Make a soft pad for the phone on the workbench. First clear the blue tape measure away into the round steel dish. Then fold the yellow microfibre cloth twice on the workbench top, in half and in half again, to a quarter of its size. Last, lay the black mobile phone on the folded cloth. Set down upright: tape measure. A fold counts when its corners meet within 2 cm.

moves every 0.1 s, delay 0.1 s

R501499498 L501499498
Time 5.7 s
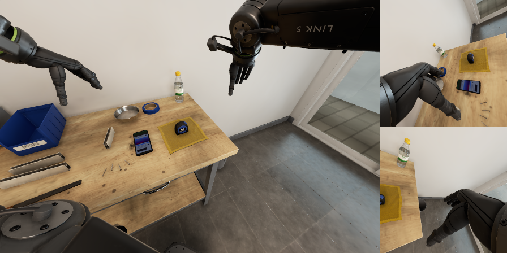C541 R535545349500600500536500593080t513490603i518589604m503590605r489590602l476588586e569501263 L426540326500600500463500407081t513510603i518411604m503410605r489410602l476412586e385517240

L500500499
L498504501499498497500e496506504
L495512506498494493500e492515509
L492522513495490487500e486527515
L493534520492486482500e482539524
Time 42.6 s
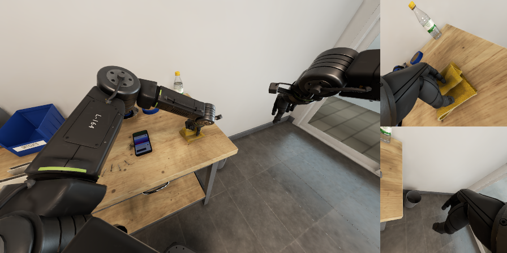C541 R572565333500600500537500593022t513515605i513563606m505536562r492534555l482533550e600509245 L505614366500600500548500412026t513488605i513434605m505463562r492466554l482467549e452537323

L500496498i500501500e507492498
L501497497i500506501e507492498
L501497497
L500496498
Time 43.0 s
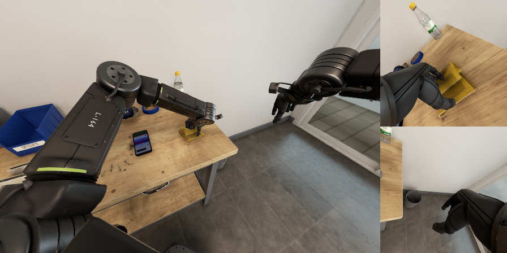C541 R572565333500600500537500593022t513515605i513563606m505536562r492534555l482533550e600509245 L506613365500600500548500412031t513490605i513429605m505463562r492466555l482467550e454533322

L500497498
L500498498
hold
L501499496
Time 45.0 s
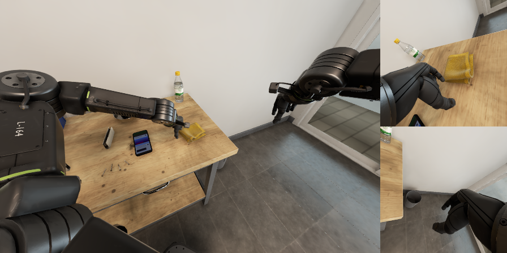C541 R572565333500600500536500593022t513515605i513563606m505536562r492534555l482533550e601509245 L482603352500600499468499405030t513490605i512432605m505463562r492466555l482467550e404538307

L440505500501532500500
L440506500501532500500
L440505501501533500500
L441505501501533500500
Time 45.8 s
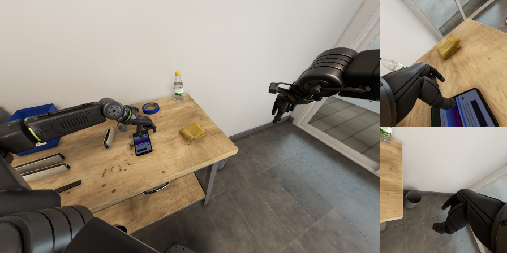C541 R572565333500600500537500593022t513515605i513563606m505536562r492534555l482533550e601509245 L445607353500600500415499447030t513490605i512432605m505463562r492466555l482467550e383555282

L473501499500517499500
hold
L495499499
hold
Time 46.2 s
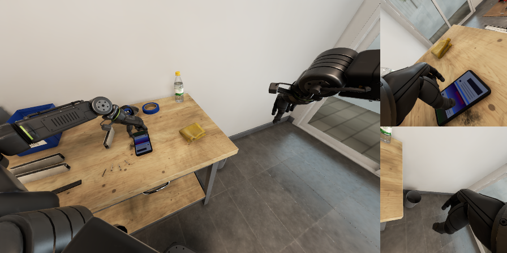C541 R572565333500600500537500593022t513515605i513563606m505536562r492534555l482533550e601509245 L438608353501600499409500459030t513490605i512432605m505463562r492466555l482467550e382556281

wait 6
L502499499
hold
hold
hold
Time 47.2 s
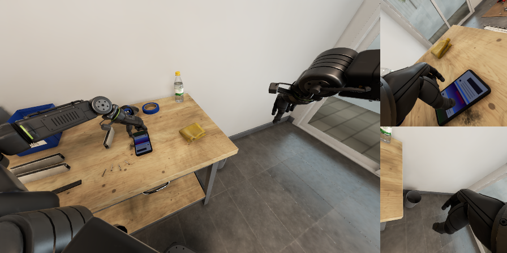C541 R572565333500600500537500593022t513515605i513563606m505536562r492534555l482533550e601509245 L438608354500600499408500460030t513490605i512432605m505463562r492466555l482467550e382555281

hold
L500499498i500499501m500500501
Lt500505500i501494501m499499510r500500503l500501501
Lt500512500i503488501m498492527r499499522l501503511
Lt500518499i505483499m498468540r498478543l499493532
Lt500516498m499450532r496452543l495465539
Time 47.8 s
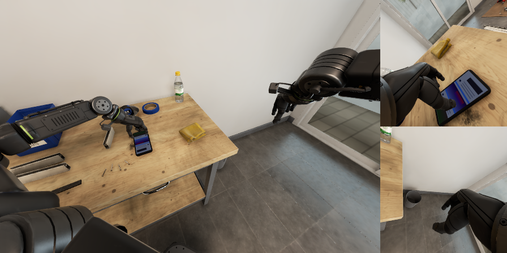C541 R572565333500600500537500593022t513515605i513563606m505536562r492534555l482533550e601509245 L438608353500600499408500460043t513497605i514422606m504461581r492467568l483470556e382555281

Li503492498m500462517r499450525l492444524
Lt500505499m501477502r500468507l493453506
Lm500489499r501486499l499478496
Lr500492499l501492496
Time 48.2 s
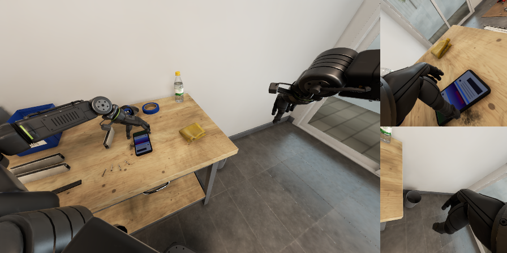C541 R572565333500600500537500593022t513515605i513563606m505536562r492534555l482533550e601509245 L438608353500600499408500460081t513510603i518412605m504417606r489418603l476420590e382555281

Li500499500
Lm500499500
L500505499
L500515499
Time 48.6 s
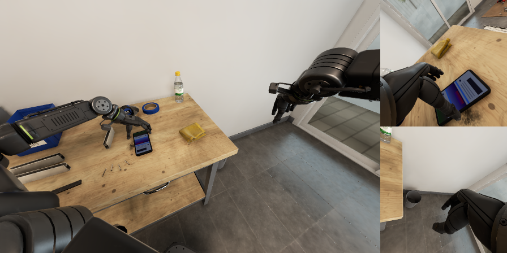C541 R572565333500600500537500593022t513515605i513563606m505536562r492534555l482533550e601509245 L438608353500600499408500460081t512511603i518410604m503410605r490411603l477413586e382555281

L500525500501501501500
L500531500
L500531499
L500527499
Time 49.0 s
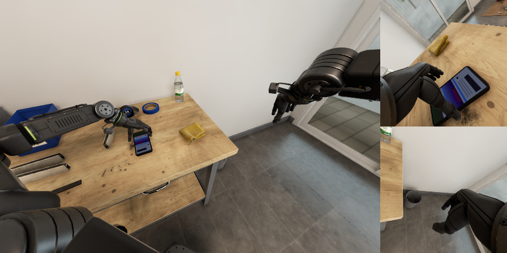C541 R572565333500600500537500593022t513515605i513563606m505536562r492534555l482533550e601509245 L438614354500600500408500460081t512511603i518411604m503410605r490411603l477412586e383555282

L500519498500500500500
hold
L500504498
hold
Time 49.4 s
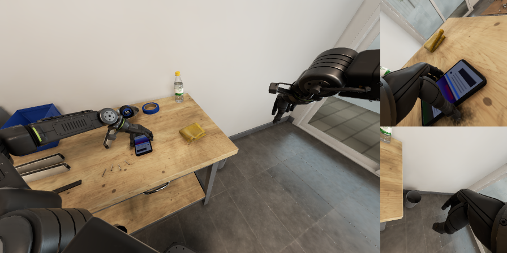C541 R572565333500600500537500593022t513515605i513563606m505536563r492534555l482533550e601509245 L438621354500600500408500461081t512511603i518411604m503410605r490411603l477412586e384555284

hold
hold
Lt500495501i500505501m500506500r500504500l500503502
hold
Lt500495501i500505501m500506501r500504500l500503502
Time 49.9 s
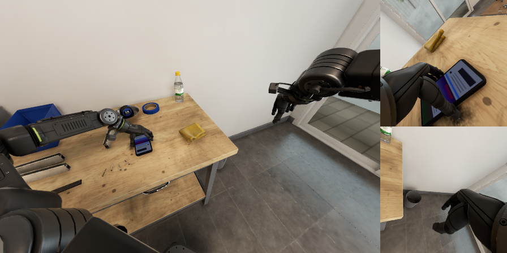C541 R572566334500600500537500593022t513515605i513563606m505536562r492534555l482533550e601509246 L438621354500600500408501461081t513510603i518412605m503410605r490411603l477413586e383556284

Lt500493500i500506500m500507501r500504500l500504502
Lm500507501l500504502
Lt500499500i499500500r500504500
Lm500507501r500500499l500503501
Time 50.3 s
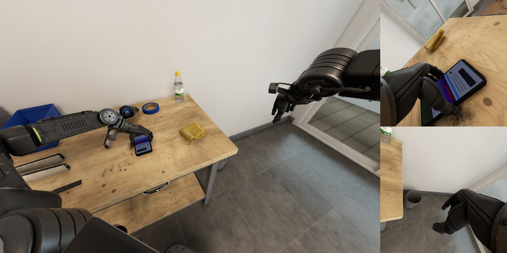C541 R572566333500600500537500593022t513515605i513563606m505536562r492534555l482533550e600509245 L438621354500600500408501461077t513504604i518417605m503412604r490417602l477418589e383556284

Li500500501m500507501r500499500l500503501
Lm500507501
Lm500507501l500505502
Lm500507501l500510502
hold
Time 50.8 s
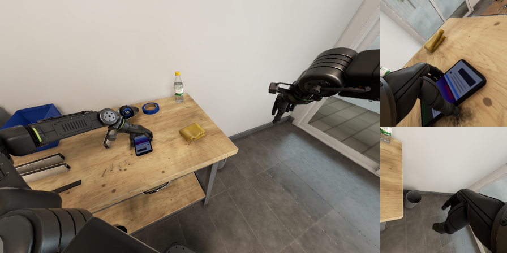C541 R572565333500600500537500593022t513515605i513563606m505536562r492534555l482533550e600509245 L438621354500600500408501461078t513505604i518415605m503415604r490416602l476422590e383556284

hold
Ll500503500
Lm500506501l500503500
Ll500503500
Lt500492502i500503501m500503501l500496500
Lt501476502i499511502m500507501r500502500l500487498
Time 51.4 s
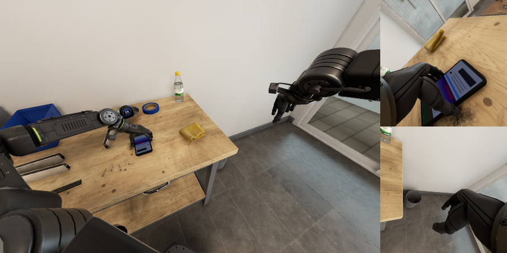C541 R572566333500600500537500593022t513515605i513563606m505536562r492534555l482533550e600509245 L438621354501600500408501461077t513505604i518416605m503416605r490416602l476434592e383556284

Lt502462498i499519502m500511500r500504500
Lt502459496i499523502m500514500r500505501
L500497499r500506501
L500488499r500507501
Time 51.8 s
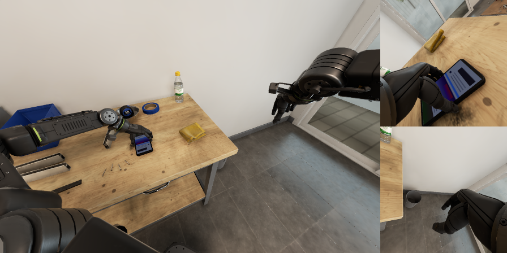C541 R572565334500600500537500593022t513515605i513563606m505536562r492534555l482533550e600509246 L438621354500600500408500461072t513501605i517416605m503416605r489416602l476421590e383556284

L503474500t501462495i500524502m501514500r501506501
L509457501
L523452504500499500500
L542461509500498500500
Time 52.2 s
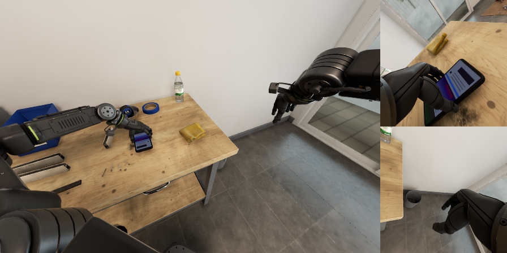C541 R572565333500600500537500593022t513515605i513563606m505536563r492534555l482533550e601509245 L439613354500600500408500461062t513495606i518420607m504420605r490420603l476421590e383555283

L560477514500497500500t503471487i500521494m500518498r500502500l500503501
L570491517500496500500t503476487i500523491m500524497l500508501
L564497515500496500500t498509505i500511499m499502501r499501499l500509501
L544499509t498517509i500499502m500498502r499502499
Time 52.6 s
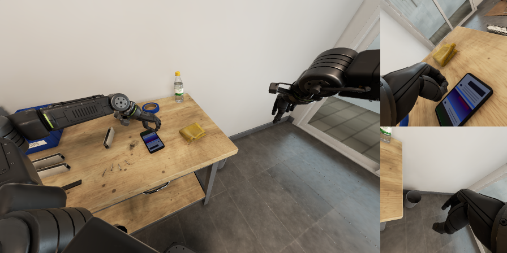C541 R572566333500600500537500593022t513515605i513563606m505536562r492534555l482533550e601509245 L456606359499600499409499458000t515454595i518449603m504445603r490423603l477427591e388551291

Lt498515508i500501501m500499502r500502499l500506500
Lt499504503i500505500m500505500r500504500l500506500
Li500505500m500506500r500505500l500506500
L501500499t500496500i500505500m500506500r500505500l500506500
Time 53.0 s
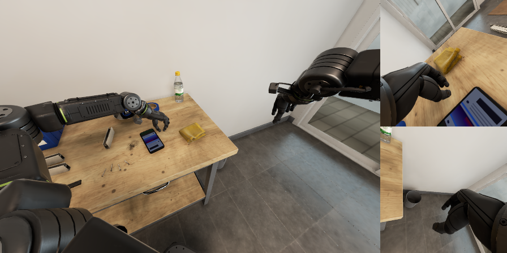C541 R572565333500600500536500593022t513515605i513563606m505536563r492534555l482533550e601509245 L464606360500600500410499456007t512469605i518454606m504444605r490427602l476436591e394549298

Lt500495500i500505500m500505500r500505500l500506500
L501499499t500498500i500502500m500505500r500510500l500510500
Lt500510500i500491501m500498500r500514500l501504500
Lt501512500i501483500m500492500r500507500l501496500
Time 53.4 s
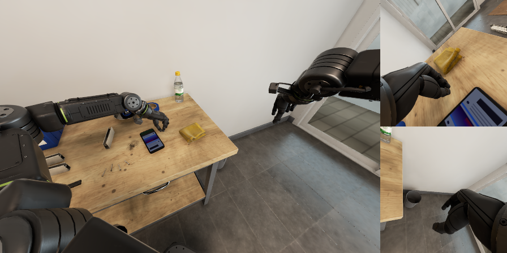C541 R572566333500600500537500593022t513515605i513563606m505536563r492534555l482533550e600509245 L464606361500600499410500456001t512466605i518456606m504449606r490435602l476444592e394549298

Lt501516500i500478501m500487500r500496500l500490500
Lt500520500i500482500m500484500r500491500l499483500
Lt499522500i499482499m500483500r500485500l500483499
Lt500521500i500482499m500481500r500486501l500483497
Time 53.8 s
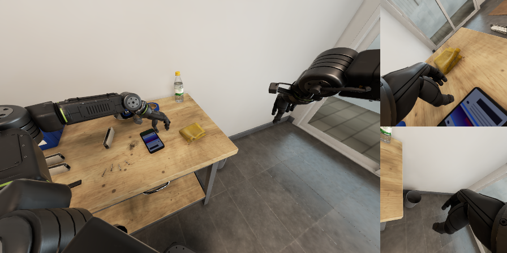C541 R572565333500600500537500593022t513515605i513563606m505536562r492534555l482533550e601509245 L464606361500600500410500456046t513490605i518431606m503432606r490431603l476427592e394549298

Lt500520498i500483499m500485500r500481500l501487495
Lt500514498i500488499m500485499l500490495
Lr500491499l500494497
Li500496499r500495499l500497498
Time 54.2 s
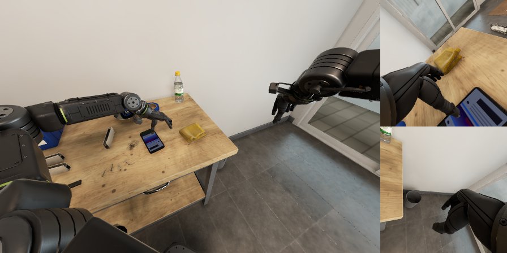C541 R572565333500600500537500593022t513515605i513563606m505536562r492534555l482533550e601509245 L464606361500600500410500456081t512510604i518413605m503413605r489413603l476413586e394549298

L495500497500499500500
L486501495500497500500m500499500
L474504493500494500500
L464509491501491500500
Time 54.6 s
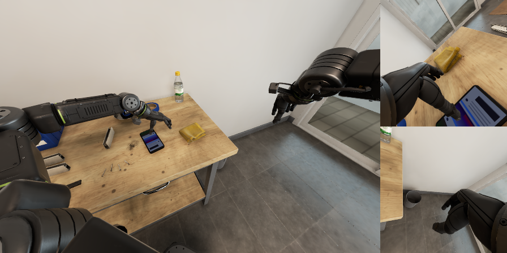C541 R572566333500600500537500593022t513515605i513563606m505536562r492534555l482533550e600509245 L461606360500600499411500454081t512510603i518412605m503411605r489410602l477415587e391550295

L463513490501490500500
L470516492500491500500
L481513494500494500500
L490508497
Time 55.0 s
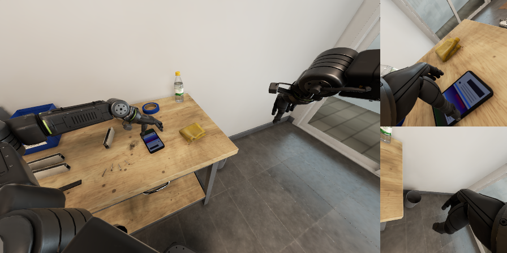C541 R572565333500600500537500593022t513515605i513563606m505536562r492534555l482533550e601509245 L452610358500600500416500446081t512510603i518412605m503410605r489410602l477415587e387553289

hold
hold
hold
L500500498
L500507498500499500500
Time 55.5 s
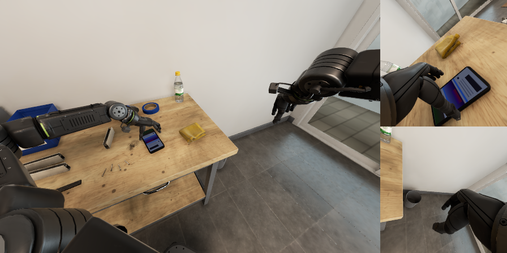C541 R572565333500600500537500593022t513515605i513563606m505536563r492534555l482533550e601509245 L450612358500600500417500444081t512510603i518412605m503410605r489410602l477415587e386553288

L500514498
L500519498
L500521498
L501519498
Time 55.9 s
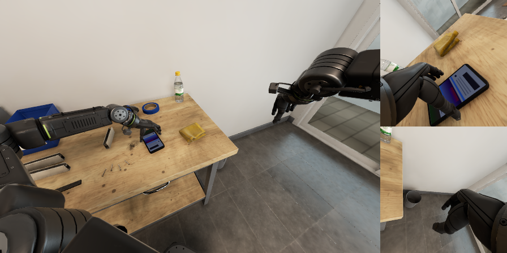C541 R572565333500600500537500593022t513515605i513563606m505536562r492534555l482533550e601509245 L449617357500600500417500444081t512510603i518412605m503410605r489410602l477415587e386554288

L501516499
L501511499
L500505499
hold
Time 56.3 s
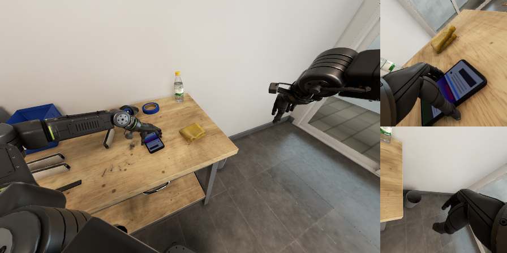C541 R572565333500600500537500593022t513515605i513563606m505536562r492534555l482533550e601509245 L450621358501600500417500444081t512510603i518412605m503411605r489410602l477415587e387554289

hold
Lm500500501
hold
Lt500498501i500503501m500504501r500503500l499503502
Lt500496501i500505501m500506500r500505500l500505503
Lt500495501r500505500
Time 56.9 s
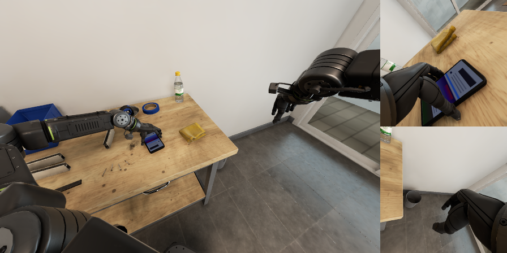C541 R572565334500600500537500593022t513515605i513563606m505536562r492534555l482533550e601509246 L449621358501600501417501444081t512510603i518412605m503410605r489411602l477416588e387555289

Lt500495501i500501500r500505500l500504502
Lt501500500i500496499m500507501r500505500
Lr500505500l500503501
Lm500506501r500505500l500504501
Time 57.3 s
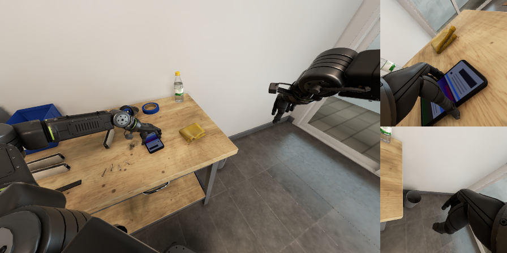C541 R572565333500600500537500593022t513515605i513563606m505536562r492534555l482533550e600509245 L449621358501600500417501444081t513509603i518415606m503414605r490418602l477421590e387555289

Lr500500501
Lt499500500m500506500r500499500l500507501
Ll500506500
Lm500506500l500506500
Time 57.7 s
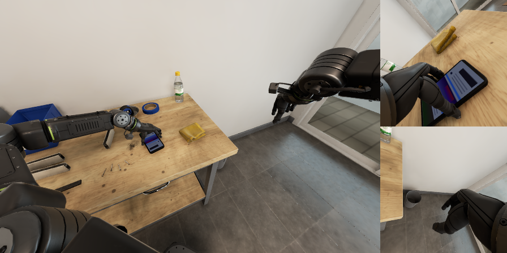C541 R572566333500600500537500593022t513515605i513563606m505536562r492534555l482533550e600509245 L449621358501600500417501444081t513509604i518413605m503416604r489418602l477428592e387555289

Lm500507501l500505500
Ll500506500
Ll500506500
Lm500506501l500505500
